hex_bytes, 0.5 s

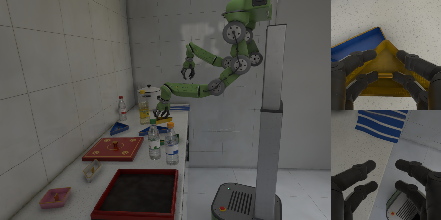R 175 191 1763, -9 91 41, 98 0 22, 27, tips 18 -22 146, 18 22 146, -18 22 146, -18 -22 146. L -59 430 1419, -25 87 43, 86 0 50, 27, tips 18 22 146, 18 -22 147, -18 -17 146, -18 17 146. Base. Camera 538, -1 26 97, 100 6 0

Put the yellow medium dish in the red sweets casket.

7FB7FC7FB800800800C838008008008008008008008008008008008007FC7FC7FE7FB8067FDC7480080080080080080080080080080080080058BEC06F6
